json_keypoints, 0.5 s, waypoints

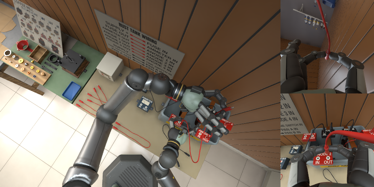R 601 131 1080, 87 24 -43, 27 -96 1, 5, tips 0 -14 128, 23 78 145, 0 9 130, -23 80 145. L 634 84 1419, 34 -94 6, 91 32 -27, 6, tips 0 14 128, 23 -77 145, 0 -10 132, -23 -85 142. Base. Camera 372 214 1969, 18 19 -96, 71 -71 -1
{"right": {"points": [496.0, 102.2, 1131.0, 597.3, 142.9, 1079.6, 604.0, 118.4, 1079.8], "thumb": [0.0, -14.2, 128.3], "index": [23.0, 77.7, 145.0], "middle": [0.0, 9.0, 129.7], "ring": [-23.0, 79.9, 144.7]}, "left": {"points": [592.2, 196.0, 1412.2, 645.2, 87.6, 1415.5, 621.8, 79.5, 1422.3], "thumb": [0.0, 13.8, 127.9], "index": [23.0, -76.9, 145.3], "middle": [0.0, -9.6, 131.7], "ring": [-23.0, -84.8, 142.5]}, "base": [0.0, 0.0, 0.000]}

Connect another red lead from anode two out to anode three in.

{"right": {"points": [495.6, 102.5, 1094.7, 597.7, 140.5, 1043.3, 603.0, 121.2, 1043.5], "thumb": [0.0, 3.9, 116.3], "index": [23.0, 78.7, 145.0], "middle": [0.0, -19.1, 107.6], "ring": [-23.0, 80.0, 144.6]}, "left": {"points": [592.1, 196.3, 1412.2, 642.6, 87.0, 1416.3, 624.4, 80.7, 1421.7], "thumb": [0.0, 8.7, 125.0], "index": [23.0, -77.0, 145.2], "middle": [0.0, -0.4, 126.6]}, "base": [-0.3, -0.2, 0.000]}
